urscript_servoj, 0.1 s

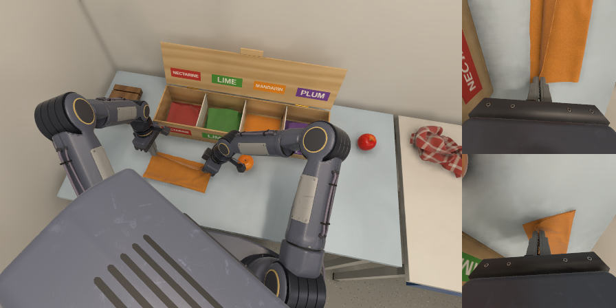R joints -6 68 27 95 -40 29 -24, 415 115 29, -10 43 -90, -97 15 17, 2. L joints 19 46 -2 92 -22 49 80, 444 329 27, -19 -8 -98, -98 14 17, 2. Torso joints 567. Base. Camera 37 -58 1003, 42 8 -90, 19 -98 0
servoj([-0.1046, 1.1838, 0.4775, 1.6628, -0.6985, 0.5074, -0.4135]) # right
rq_move(251) # right
servoj([0.3275, 0.8030, -0.0294, 1.6133, -0.3914, 0.8524, 1.4040]) # left
rq_move(251) # left
set_torso([0.567])
set_base([0.000, 0.000, 0.0000])

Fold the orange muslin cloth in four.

servoj([-0.0074, 1.2178, 0.5452, 1.6578, -0.6675, 0.5098, -0.4846]) # right
rq_move(255) # right
servoj([0.3497, 0.8170, -0.0131, 1.5778, -0.3678, 0.8961, 1.3753]) # left
rq_move(254) # left
set_base([0.000, 0.000, 0.0001])
